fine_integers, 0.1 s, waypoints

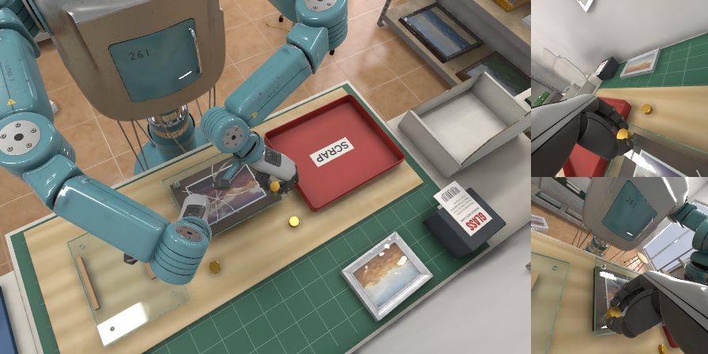R 528 -100 80, 0 0 -100, -80 60 0, 17, tips 14 31 124, 25 62 126, 7 64 125. L 527 90 79, 0 1 -100, -54 -84 -1, 16, tips 17 -32 124, 24 -62 126, 7 -63 125. Base. Camera 770 -130 768, -35 28 -89, 51 86 6
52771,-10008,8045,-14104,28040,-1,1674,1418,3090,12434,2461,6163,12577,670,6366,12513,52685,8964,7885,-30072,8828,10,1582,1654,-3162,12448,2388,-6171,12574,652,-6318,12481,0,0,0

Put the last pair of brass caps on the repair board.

53279,-9694,8876,-12301,28880,-6,232,1531,4273,12123,2302,5460,12372,676,5918,12368,53224,8739,8769,-29547,10458,8,161,1808,-4921,11876,2203,-5180,12264,589,-5568,12167,-45,35,-2
